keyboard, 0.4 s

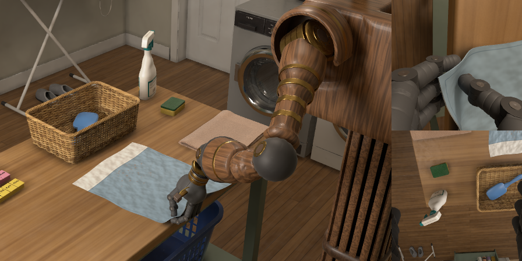R -41 561 1932, 0 100 0, -61 0 -79, 126, tips 0 -75 145, 23 74 147, 0 74 147, -23 74 147. L -4 1102 1366, -36 93 4, -74 -31 59, 1, tips 0 11 143, 23 -5 146, 0 -8 146, -23 -7 146. Camera 1129, 2 51 86, 100 -5 0

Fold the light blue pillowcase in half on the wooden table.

L> a12 r35 w16 k4 q5 l5 x1 thumb 0 1 0
